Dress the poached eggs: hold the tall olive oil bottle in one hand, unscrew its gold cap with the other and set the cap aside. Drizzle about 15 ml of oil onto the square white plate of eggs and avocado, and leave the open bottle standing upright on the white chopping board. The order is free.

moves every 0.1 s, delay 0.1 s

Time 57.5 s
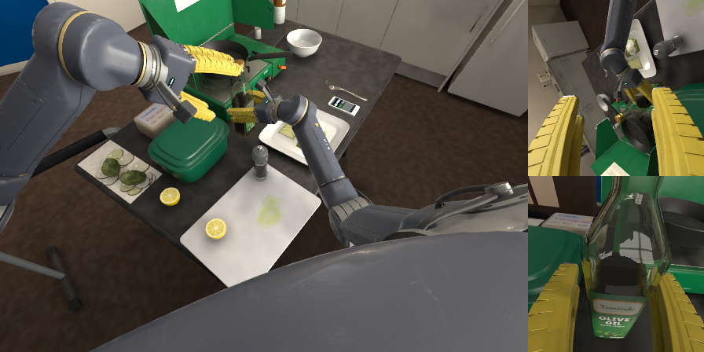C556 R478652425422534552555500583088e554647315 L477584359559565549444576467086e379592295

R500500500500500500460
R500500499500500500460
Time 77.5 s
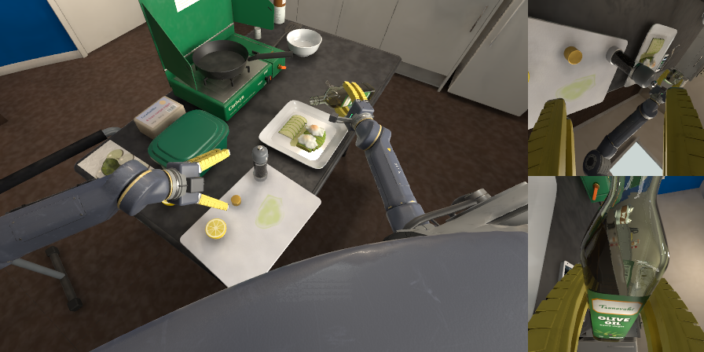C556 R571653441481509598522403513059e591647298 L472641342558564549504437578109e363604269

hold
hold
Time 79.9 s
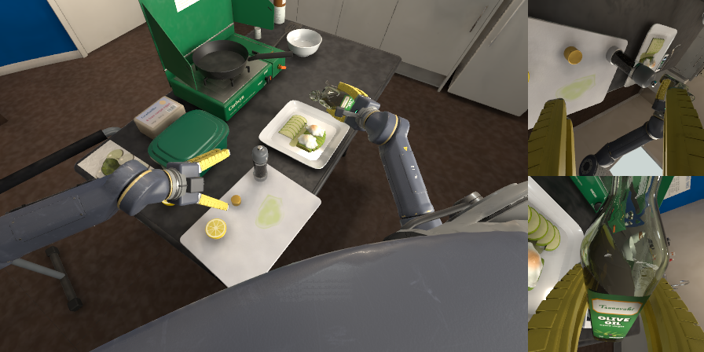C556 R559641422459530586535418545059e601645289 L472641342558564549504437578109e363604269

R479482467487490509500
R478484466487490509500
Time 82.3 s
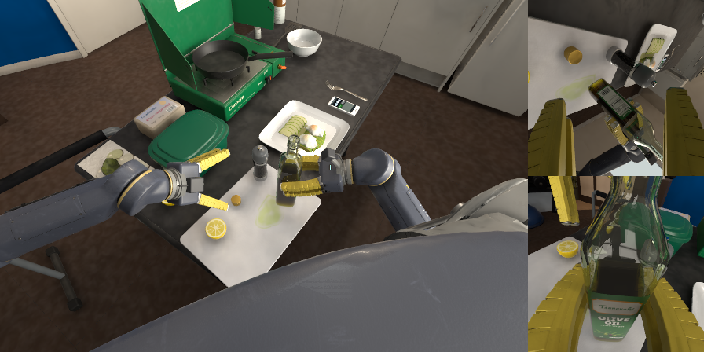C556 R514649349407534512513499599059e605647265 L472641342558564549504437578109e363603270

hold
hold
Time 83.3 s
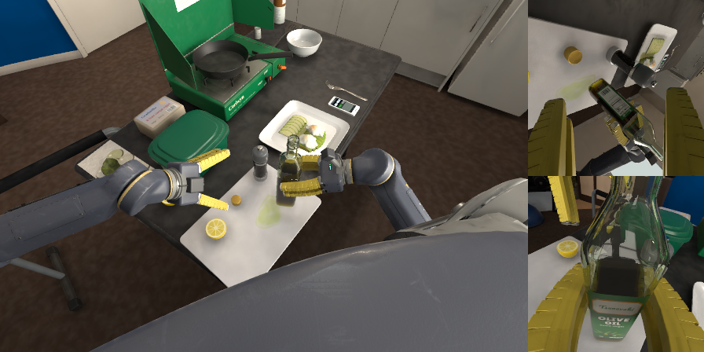C556 R514649349407534512513499599069e605647265 L472641342558564549504437578109e363603270

hold
hold
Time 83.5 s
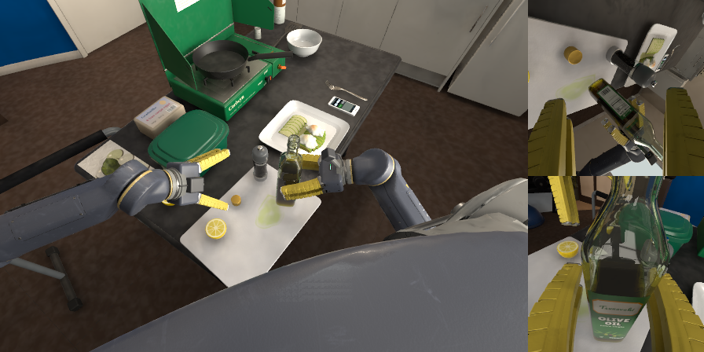C556 R514649349407534512513499599088e605647265 L472641342558564549504437578109e363603270

hold
R504499499
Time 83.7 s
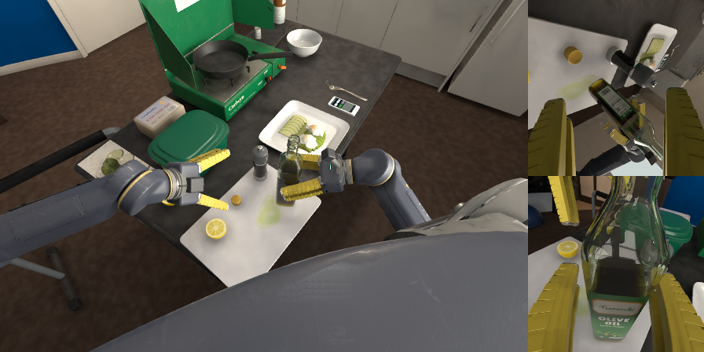C556 R514649349407534512513499599088e605647265 L472641342558564549504437578109e363603270

R511497498499500500508
R521494497
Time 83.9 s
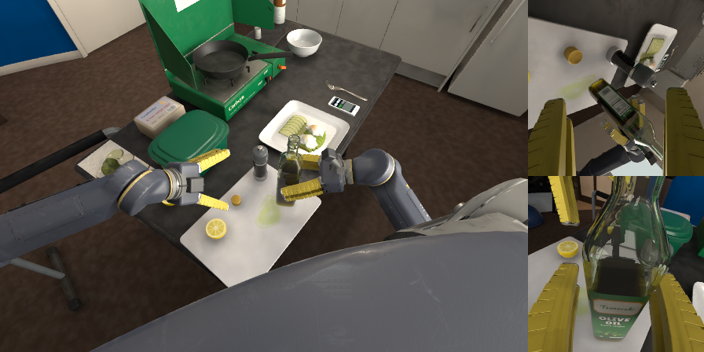C556 R515649349407534512513500599088e607646265 L472641342558564549504437578109e363603270

R530490496500500500515
R536486495500500498500
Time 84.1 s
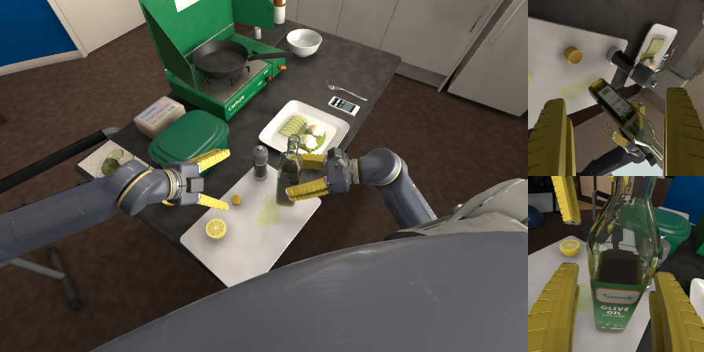C556 R520647348407534512513500599088e611643263 L472641342558564549504437578109e363603270

R540484495499500495520e530479495
R538484496499500492500e530477499
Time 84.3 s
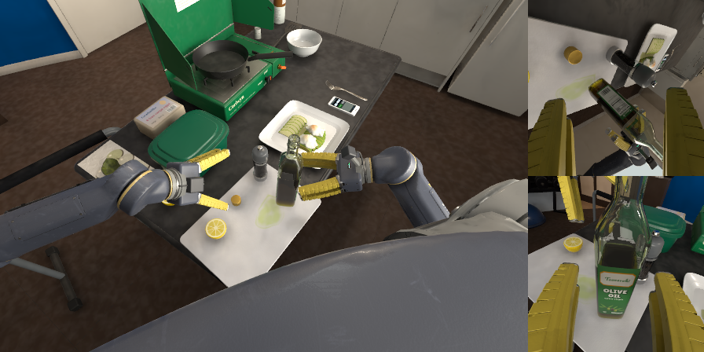C556 R529644347408537512513500599088e618638261 L472641342558564549504437578109e363603270

R532486496499499490522e529476503
R523489497499499491500
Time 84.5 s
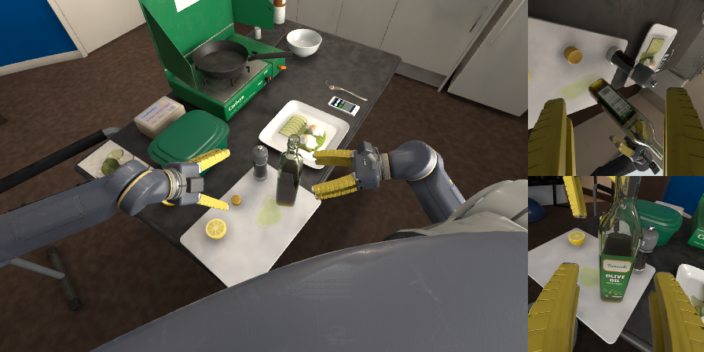C556 R537641346410543512513500599089e624633262 L472641342558564549504437578109e363603270

R514493498499500494500
R507497498499500497500
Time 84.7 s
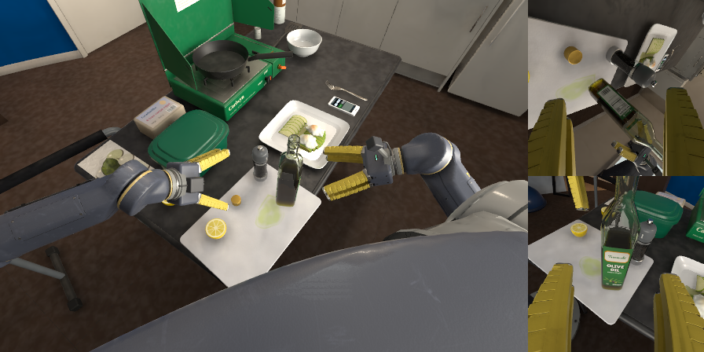C556 R541638345413548511513500599110e628630263 L472641342558564549504437578109e363603270

hold
hold
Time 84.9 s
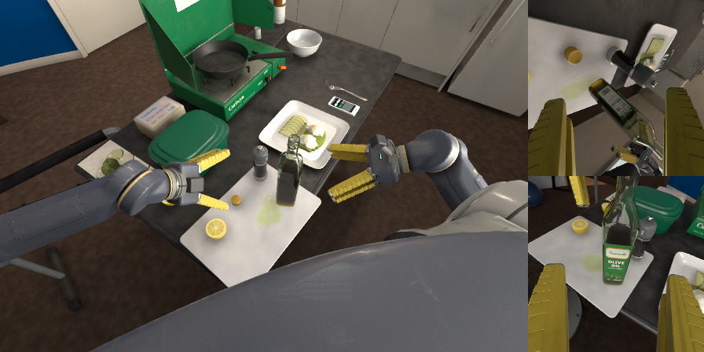C556 R542638345414550511513500599110e629629263 L472641342558564549504437578109e363603270

hold
hold
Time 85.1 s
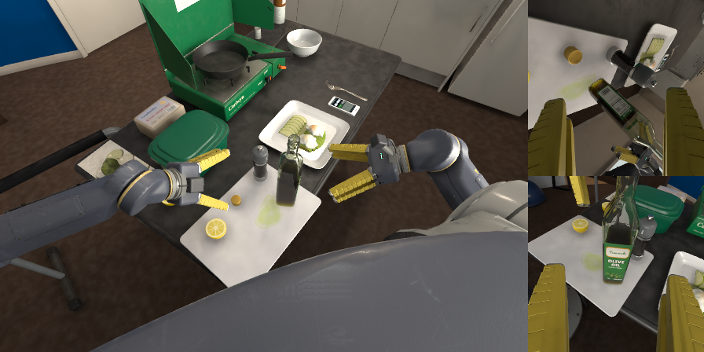C556 R542638345414550511513500599110e629629263 L472641342558564549504437578109e363603270

hold
hold
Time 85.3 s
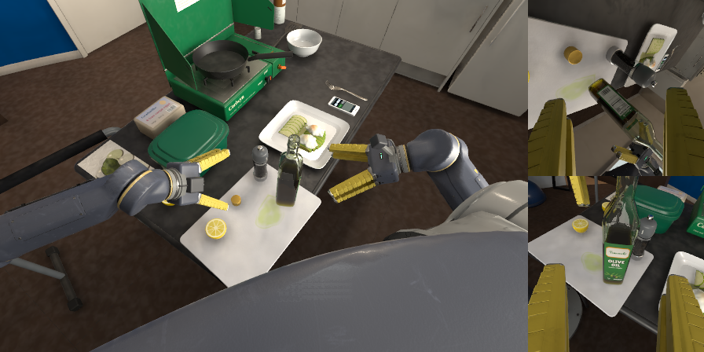C556 R542638345414550511513500599110e629629263 L472641342558564549504437578109e363603270

hold
hold
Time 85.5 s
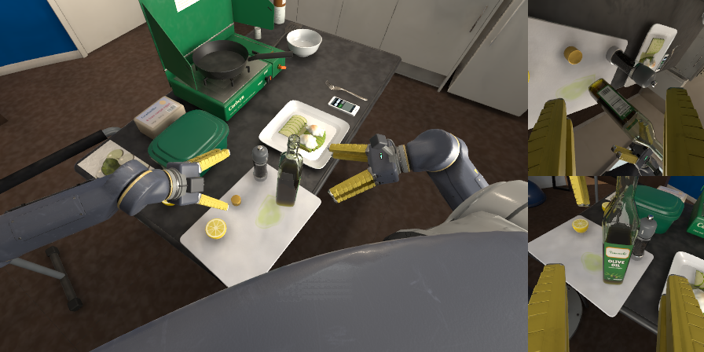C556 R542638345414550511513500599110e629629263 L472641342558564549504437578109e363603270

hold
hold
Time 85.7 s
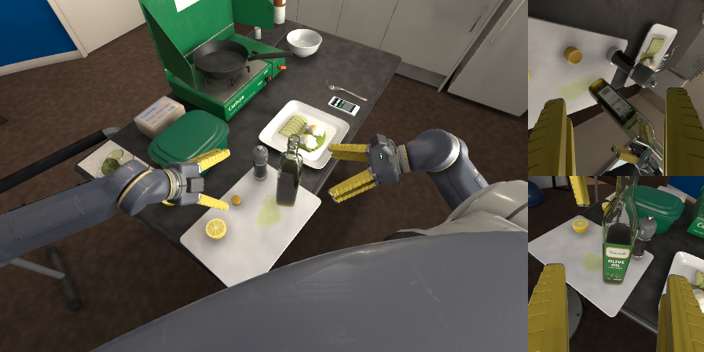C556 R542638345414550511513500599110e629629263 L472641342558564549504437578109e363603270

hold
hold
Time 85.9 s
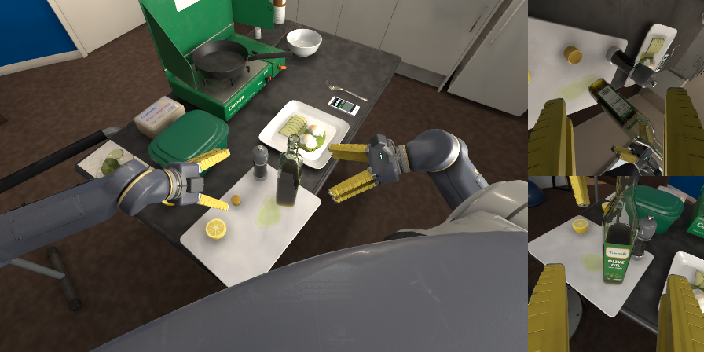C556 R542638345414550511513500599110e629629263 L472641342558564549504437578109e363603270

hold
hold
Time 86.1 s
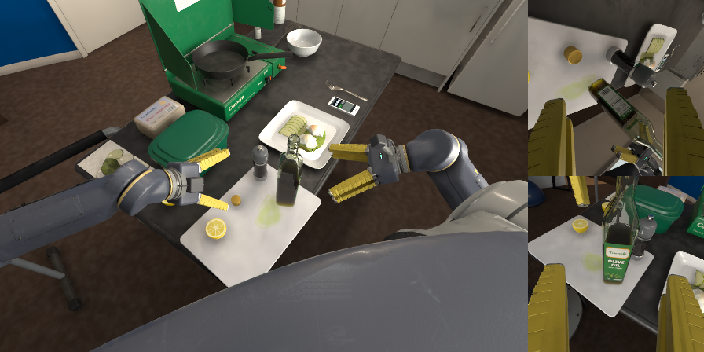C556 R542638345414550511513500599110e629629263 L472641342558564549504437578109e363603270

hold
hold
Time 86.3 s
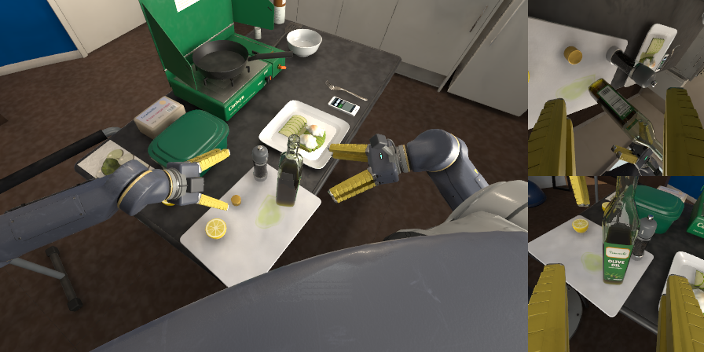C556 R542638345414550511513500599110e629629263 L472641342558564549504437578109e363603270

done
